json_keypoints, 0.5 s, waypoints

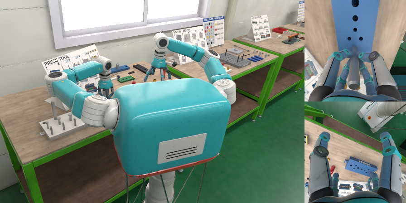R 403 -111 227, 0 0 -100, 0 100 0, 126, tips 0 -73 123, 72 0 123, 0 72 123, -72 0 123. L 503 160 83, 2 -3 -100, -42 -91 2, 8, tips 0 12 122, 13 0 123, 0 -10 122, -9 0 122. Base. Camera -668 366 801, 78 -33 -53, -35 -93 7
{"right": {"points": [403.2, -110.8, 347.4, 403.1, -183.9, 227.4, 403.1, -37.8, 227.4], "thumb": [0.0, -72.6, 123.2], "index": [72.4, 0.0, 123.3], "middle": [0.0, 72.4, 123.3], "ring": [-72.4, 0.0, 123.3]}, "left": {"points": [500.6, 163.3, 203.3, 497.5, 146.8, 83.7, 509.3, 172.5, 83.2], "thumb": [0.0, 11.6, 122.4], "index": [13.3, 0.0, 123.1], "middle": [0.0, -10.1, 122.1], "ring": [-9.1, 0.0, 122.0]}, "base": [0.0, 0.0, 0.000]}

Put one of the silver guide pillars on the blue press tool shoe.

{"right": {"points": [404.2, -110.6, 346.9, 403.9, -183.7, 226.9, 403.9, -37.6, 226.9]}, "left": {"points": [501.1, 162.9, 194.3, 499.0, 150.4, 74.6, 507.3, 168.6, 74.2], "thumb": [0.0, -15.4, 101.5], "index": [-25.8, 0.0, 89.0], "middle": [0.0, 24.9, 90.1], "ring": [24.9, 0.0, 90.0]}, "base": [0.3, 0.0, 0.000]}
